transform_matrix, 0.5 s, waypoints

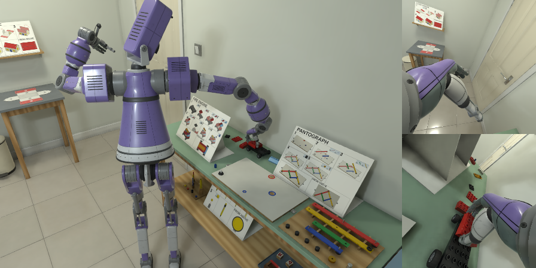R 193 -639 46, 10 -19 -98, 89 46 0, 58, tips 15 9 124, 24 82 125, 6 82 125, -10 42 56. L 530 226 581, 41 -64 -65, -81 -58 6, 96, tips 15 12 123, 21 -106 124, 4 -106 125, -13 -107 122. Base. Camera -1324 -158 981, 87 -9 -48, -10 -99 -1
right matrix: -0.450 0.887 0.100 0.193 0.868 0.461 -0.186 -0.639 -0.211 0.003 -0.977 0.046; gripper: 0.058; thumb: 0.015 0.009 0.124; index: 0.024 0.082 0.125; middle: 0.006 0.082 0.125; ring: -0.010 0.042 0.056
left matrix: 0.417 -0.810 0.413 0.530 -0.503 -0.584 -0.638 0.226 0.758 0.058 -0.650 0.581; gripper: 0.096; thumb: 0.015 0.012 0.123; index: 0.021 -0.106 0.124; middle: 0.004 -0.106 0.125; ring: -0.013 -0.107 0.122
base: 0.000 0.000 0.000

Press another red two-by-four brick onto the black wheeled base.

right matrix: -0.471 0.877 0.098 0.191 0.856 0.481 -0.188 -0.638 -0.212 -0.005 -0.977 0.042; gripper: 0.043; thumb: 0.017 0.036 0.120; index: 0.023 0.068 0.123; middle: 0.006 0.068 0.122; ring: -0.010 0.042 0.057
left matrix: 0.417 -0.810 0.413 0.531 -0.503 -0.584 -0.638 0.226 0.757 0.058 -0.650 0.581
